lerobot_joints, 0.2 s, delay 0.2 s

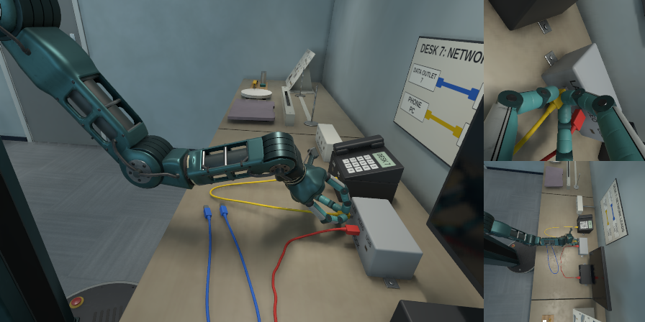R joints 25 31 77 36 -80 42, 679 -204 54, 76 -31 -58, -4 -91 42, 9, tips 0 -17 151, 3 2 150, -14 8 151. Torso joints 593. Base. Camera 297 -613 434, 27 85 -46, 96 -29 3
{"j1.pos": 25.1, "j2.pos": 30.8, "j3.pos": 76.7, "j4.pos": 35.5, "j5.pos": -80.3, "j6.pos": 41.6, "grip.pos": 6, "thumb_x.pos": 0.0, "thumb_y.pos": -17.3, "thumb_z.pos": 151.0, "index_x.pos": 3.5, "index_y.pos": 2.0, "index_z.pos": 149.8, "middle_x.pos": -14.4, "middle_y.pos": 8.3, "middle_z.pos": 151.3, "t1.pos": 592.5, "forward.pos": 0.0, "left.pos": 0.0, "turn_left.pos": 0.0}

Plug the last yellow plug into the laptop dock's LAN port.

{"j1.pos": 25.0, "j2.pos": 29.9, "j3.pos": 78.7, "j4.pos": 35.2, "j5.pos": -81.5, "j6.pos": 43.3, "grip.pos": 21, "thumb_x.pos": 0.0, "thumb_y.pos": -26.1, "thumb_z.pos": 152.0, "index_x.pos": 19.2, "index_y.pos": 11.0, "index_z.pos": 152.1, "middle_x.pos": -21.9, "middle_y.pos": 12.6, "middle_z.pos": 152.1, "t1.pos": 592.6, "forward.pos": 0.0, "left.pos": 0.0, "turn_left.pos": 0.0}
